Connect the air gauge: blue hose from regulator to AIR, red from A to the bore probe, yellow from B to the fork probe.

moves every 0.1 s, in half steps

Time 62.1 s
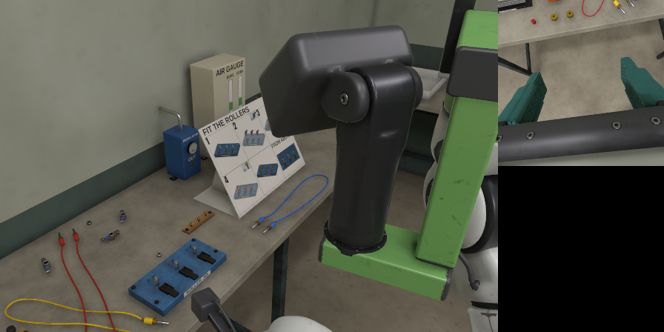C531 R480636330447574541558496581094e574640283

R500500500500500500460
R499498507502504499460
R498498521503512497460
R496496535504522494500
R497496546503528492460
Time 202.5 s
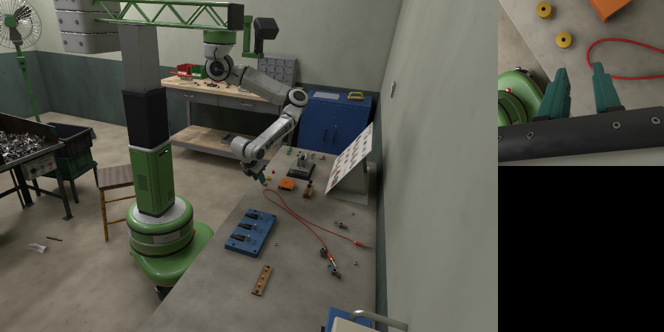C527 R524670548538585537571500429030e558585576

hold
hold
hold
hold
hold
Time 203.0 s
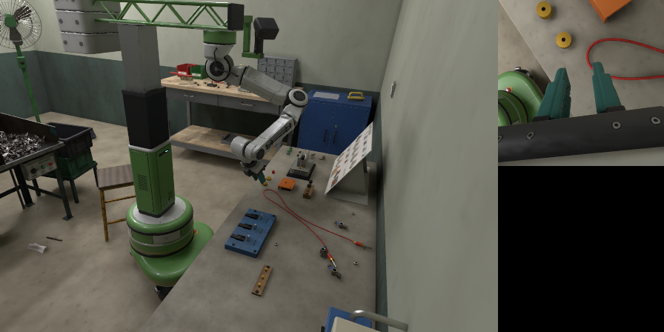C527 R524670548538585537571500429030e558585576

hold
hold
hold
hold
hold
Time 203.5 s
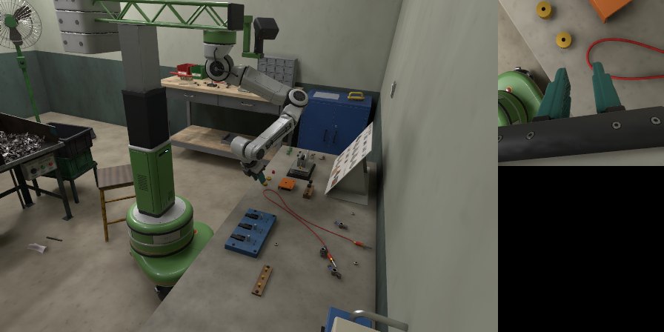C527 R524670548538585537571500429030e558585576

hold
hold
hold
hold
hold
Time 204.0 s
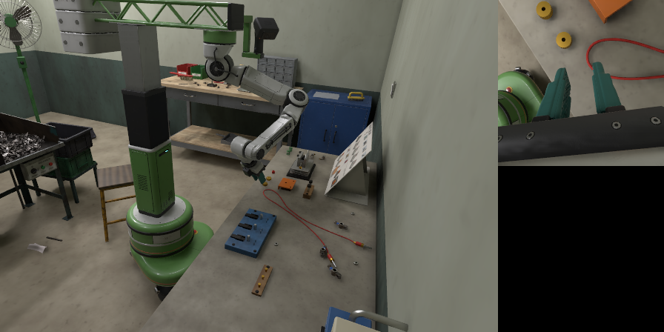C527 R524670548538585537571500429030e558585576

hold
hold
hold
hold
hold
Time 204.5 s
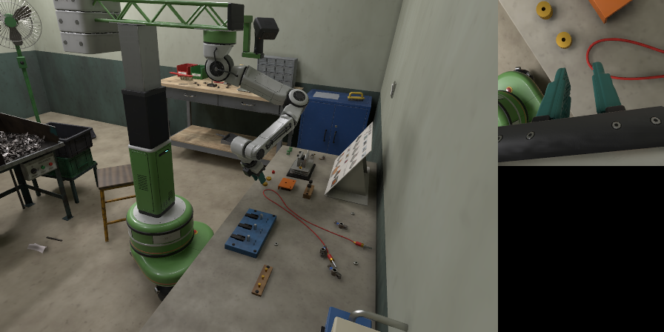C527 R524670548538585537571500429030e558585576

hold
hold
hold
hold
hold
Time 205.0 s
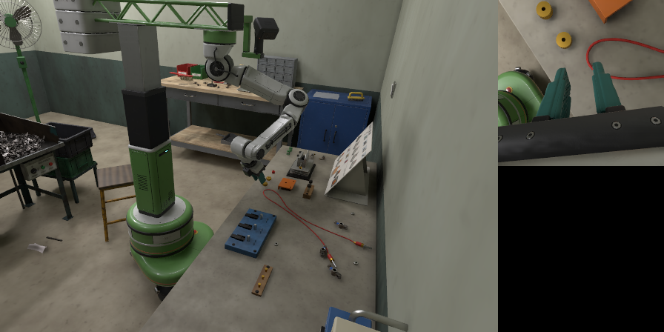C527 R524670548538585537571500429030e558585576

hold
hold
hold
hold
hold
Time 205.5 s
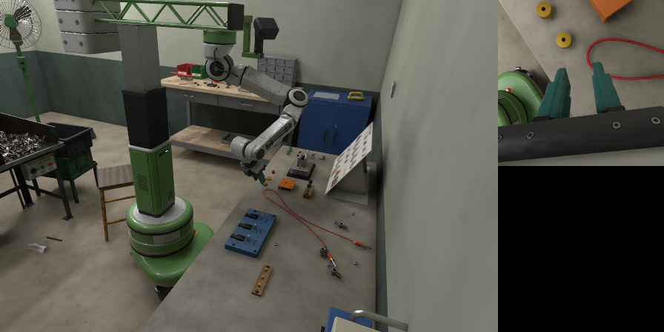C527 R524670548538585537571500429030e558585576

hold
hold
hold
hold
hold
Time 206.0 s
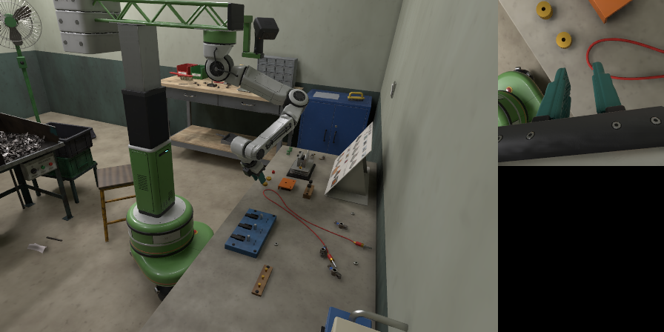C527 R524670548538585537571500429030e558585576

hold
R493494495502508500500
R486488488502516500500
R476480482502526498500
R472476479503532495500
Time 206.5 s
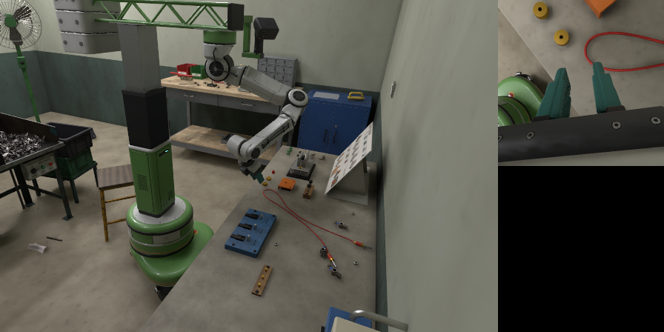C527 R521668546542584534563500422030e557584571

R469474475503536495500
R467476474503536495500e480476424
R464476472503536495500e476462411
R462478470503538495500e468468412
R460482471501538496500e460474416
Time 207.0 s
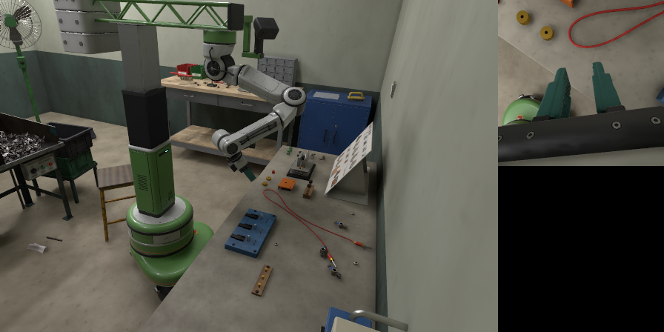C527 R512661539555581520534500406030e551578551

R456486469501536496500e452476413
R453490466501536494500e444482415
R449492467501536494500
R447496465501536494500e432498427
R445498463501536492500e420486417
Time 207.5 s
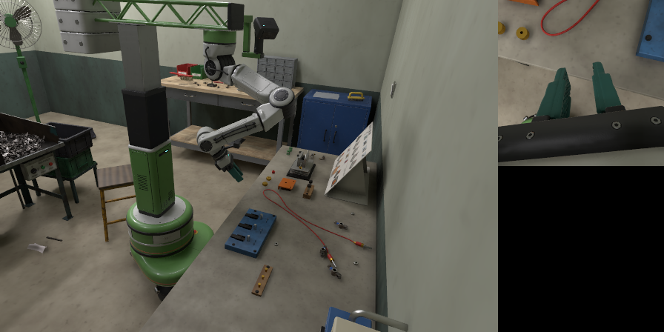C527 R501659531562579503505500400030e536575530

R444498461499536492500e417488426
R445496463499536494500e423496443
R445498463499538494500
R443498464499538492500
R443498464497536492500
